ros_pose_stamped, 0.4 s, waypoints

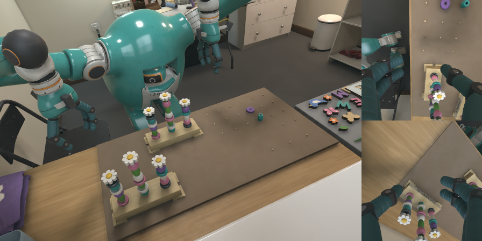R 401 -381 215, -1 1 -100, -54 84 1, 60, tips 0 -39 145, 12 38 147, -12 38 146. L 364 94 223, 1 0 -100, 98 -22 1, 60, tips 0 39 145, 12 -37 146, -12 -38 146. Base. Camera 909 -345 581, -67 35 -65, 55 83 -12
right_pose: {position: {x: 0.4012, y: -0.3815, z: 0.2148}, orientation: {x: 0.281, y: -0.960, z: -0.005, w: 0.003}}
right_gripper: {position: 0.0597}
right_thumb: {thumb_x: 0.0000, thumb_y: -0.0392, thumb_z: 0.1455}
right_index: {index_x: 0.0115, index_y: 0.0376, index_z: 0.1469}
right_middle: {middle_x: -0.0115, middle_y: 0.0376, middle_z: 0.1464}
left_pose: {position: {x: 0.3643, y: 0.0940, z: 0.2228}, orientation: {x: 0.780, y: 0.626, z: 0.002, w: 0.003}}
left_gripper: {position: 0.0596}
left_thumb: {thumb_x: 0.0000, thumb_y: 0.0392, thumb_z: 0.1452}
left_index: {index_x: 0.0115, index_y: -0.0375, index_z: 0.1464}
left_middle: {middle_x: -0.0115, middle_y: -0.0375, middle_z: 0.1463}
base: {forward: 0.0000, left: 0.0000, turn_left: 0.000}

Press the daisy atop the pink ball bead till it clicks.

right_pose: {position: {x: 0.4013, y: -0.3817, z: 0.2148}, orientation: {x: 0.281, y: -0.960, z: -0.005, w: 0.003}}
right_gripper: {position: 0.0602}
right_thumb: {thumb_x: 0.0000, thumb_y: -0.0394, thumb_z: 0.1455}
right_index: {index_x: 0.0115, index_y: 0.0380, index_z: 0.1470}
right_middle: {middle_x: -0.0115, middle_y: 0.0378, middle_z: 0.1472}
left_pose: {position: {x: 0.3642, y: 0.0969, z: 0.2169}, orientation: {x: 0.780, y: 0.626, z: 0.003, w: 0.000}}
left_gripper: {position: 0.0600}
left_thumb: {thumb_x: 0.0000, thumb_y: 0.0395, thumb_z: 0.1452}
left_index: {index_x: 0.0115, index_y: -0.0380, index_z: 0.1464}
left_middle: {middle_x: -0.0115, middle_y: -0.0376, middle_z: 0.1464}
base: {forward: 0.0001, left: -0.0001, turn_left: 0.000}
